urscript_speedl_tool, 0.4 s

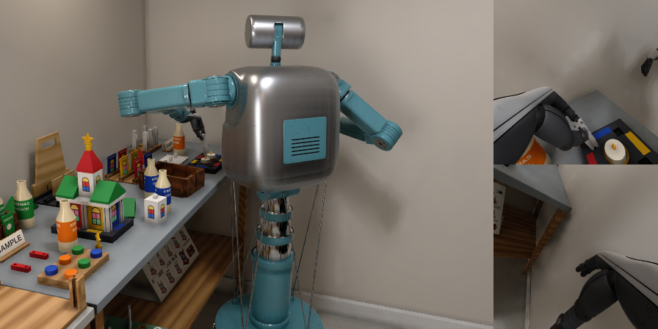R 325 664 2118, 4 100 -8, -49 9 87, 96, tips 15 -12 123, 21 106 124, 4 106 125. L -171 552 2066, 44 90 5, -24 17 -96, 5, tips 15 -32 124, 16 -60 125, 7 -45 63. Base. Camera 664, 1 31 95, 100 -4 0

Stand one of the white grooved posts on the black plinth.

speedl(in_tool([0.000, 0.000, 0.000, 0.00, 0.00, 0.00]), a=5) # right
rq_move(0) # right
set_thumb([0.000, 0.000, 0.000]) # right
set_index([0.000, 0.000, 0.000]) # right
set_middle([0.000, 0.000, 0.000]) # right
speedl(in_tool([-0.006, 0.002, 0.004, 0.01, -0.03, -0.01]), a=5) # left
rq_move(255) # left
set_thumb([0.000, 0.000, 0.000]) # left
set_index([0.000, 0.000, 0.000]) # left
set_middle([0.000, 0.000, 0.000]) # left
set_base([0.000, 0.000, 0.000])
